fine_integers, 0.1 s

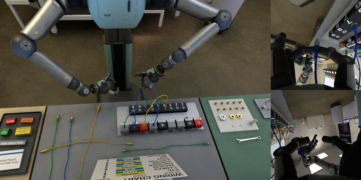R 320 -26 141, -39 83 -39, -92 -37 14, 28, tips 0 -23 129, 23 102 129, 0 22 131, -23 101 131. L 348 144 167, 1 -55 -84, 96 25 -15, 7, tips 0 15 129, 23 -79 145, 0 -10 131, -23 -78 145. Base. Camera 979 -16 1049, -55 10 -83, 10 99 5
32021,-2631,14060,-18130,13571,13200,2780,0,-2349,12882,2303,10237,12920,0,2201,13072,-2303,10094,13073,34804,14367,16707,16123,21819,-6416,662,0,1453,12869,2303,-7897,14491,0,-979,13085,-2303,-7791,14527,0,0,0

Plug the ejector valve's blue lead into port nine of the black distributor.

32483,-6428,13142,-19671,14039,11836,2763,0,-2376,12890,2303,10198,12960,0,2201,13102,-2303,10299,12875,35534,12676,15199,14266,22524,-5454,0,0,-153,11742,2303,-7868,14504,0,1710,10928,-2303,-7764,14539,-3,-2,2
